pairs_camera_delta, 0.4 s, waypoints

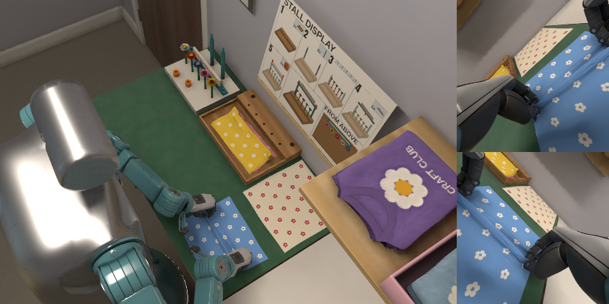R 28 353 1401, -2 51 86, 84 -46 29, 0, tips 16 38 122, 21 51 124, 3 46 124. L -78 207 1485, -2 51 86, -84 45 -29, 0, tips 15 -45 122, 23 -55 125, 4 -53 123. Base. Camera 1399, 2 -51 -86

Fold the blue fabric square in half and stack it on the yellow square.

R: position x=+0 y=+2 z=+2 rotation rx=-0.2 ry=-0.1 rz=+0.1 thumb thumb_x=+3 thumb_y=+31 thumb_z=-15 index index_x=-3 index_y=-22 index_z=-11 middle middle_x=+2 middle_y=-11 middle_z=-6 | L: position x=-1 y=+1 z=+3 rotation rx=+0.1 ry=-0.3 rz=+0.2 thumb thumb_x=+4 thumb_y=-27 thumb_z=-14 index index_x=-4 index_y=+21 index_z=-10 middle middle_x=+0 middle_y=+9 middle_z=-4 | base forward=+0 left=+0 turn_left=+0.0
